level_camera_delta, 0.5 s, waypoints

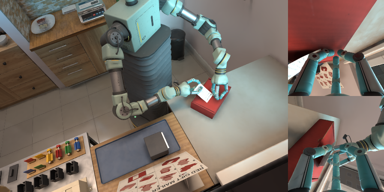R 212 888 647, 89 28 35, 38 -90 -23, 23, tips 0 -20 146, 16 9 147, -17 10 146. L 323 928 578, -6 80 -59, 100 5 -4, 10, tips 0 13 147, 12 -7 146, -11 -6 147. Base. Camera 1802, -13 82 56, 99 16 0

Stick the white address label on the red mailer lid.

R523501481463484536478t500521489i472484481m528484482 L501504500501501501508t500500500i512499505m500500500 B500499500
